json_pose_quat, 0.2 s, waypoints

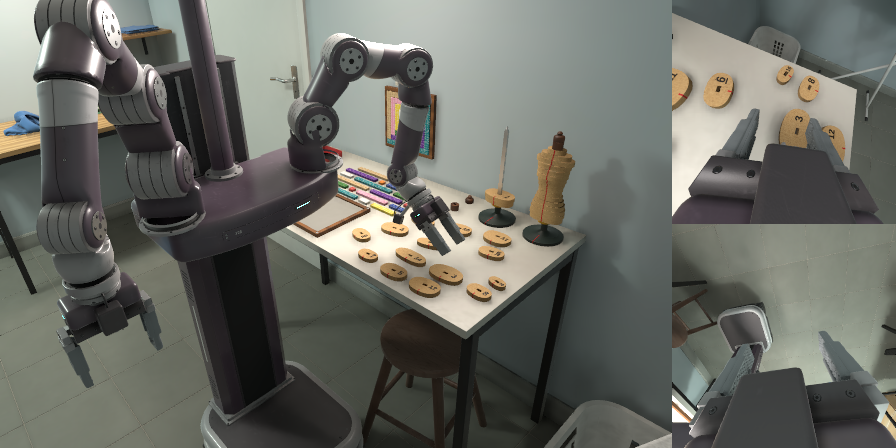R 307 -401 1005, 0 0 -100, 0 -100 0, 94. L 315 406 837, 71 5 -70, 15 -99 8, 68. Base. Camera 941 -494 1514, -67 56 -49, 66 75 -6
{"right": {"position": [0.307, -0.401, 1.005], "rotation": [0.000, 1.000, 0.000, -0.001], "gripper": 0.094}, "left": {"position": [0.315, 0.406, 0.837], "rotation": [0.009, 0.918, 0.086, 0.388], "gripper": 0.068}, "base": [0.000, 0.000, 0.000]}

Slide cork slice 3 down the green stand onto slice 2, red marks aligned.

{"left": {"position": [0.325, 0.381, 0.829], "rotation": [-0.004, 0.929, 0.043, 0.368]}}
